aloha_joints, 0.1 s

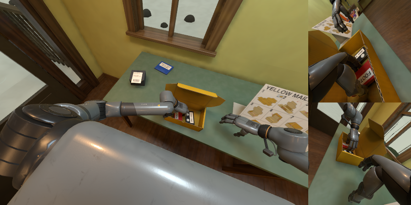R joints 16 93 -64 103 -15 27 66, 428 -323 102, 9 12 -99, 50 85 15, 82, tips 17 -2 124, 28 96 124, 6 96 124, -17 96 121. L joints 24 32 -62 104 35 -47 -13, 450 -32 24, 14 3 -99, -24 97 -1, 52, tips 17 -10 124, 26 -79 124, 6 -80 125, -15 -75 121. Torso joints 736. Base. Head 21 60. Camera 112 24 694, 46 18 -87, 36 -93 0
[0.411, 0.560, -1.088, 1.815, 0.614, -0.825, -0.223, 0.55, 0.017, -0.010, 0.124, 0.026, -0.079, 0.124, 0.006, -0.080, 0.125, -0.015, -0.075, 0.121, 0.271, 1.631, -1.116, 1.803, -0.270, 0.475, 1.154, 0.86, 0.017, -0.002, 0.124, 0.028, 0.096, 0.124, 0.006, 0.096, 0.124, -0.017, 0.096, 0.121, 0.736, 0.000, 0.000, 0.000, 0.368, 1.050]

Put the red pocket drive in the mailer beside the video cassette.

[0.413, 0.557, -1.089, 1.811, 0.616, -0.827, -0.223, 0.41, 0.017, -0.010, 0.124, 0.026, -0.079, 0.124, 0.006, -0.080, 0.125, -0.015, -0.075, 0.121, 0.272, 1.631, -1.116, 1.802, -0.271, 0.475, 1.155, 0.86, 0.017, -0.002, 0.124, 0.028, 0.096, 0.124, 0.006, 0.096, 0.124, -0.017, 0.096, 0.121, 0.736, 0.000, 0.000, 0.000, 0.368, 1.050]
